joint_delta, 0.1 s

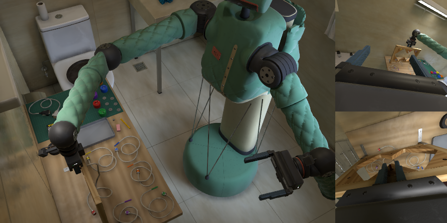R joints 91 4 -76 53 -98 102 58, 976 99 250, 0 0 -100, -17 -98 0, 22. L joints 6 54 43 125 -92 63 -3, 598 581 454, 91 -42 -7, -41 -91 6, 110. Torso joints 647. Camera 1101 814 1343, -39 -51 -77, -80 61 0

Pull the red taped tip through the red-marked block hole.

R497501498504498496502500 L500500500500500500500500
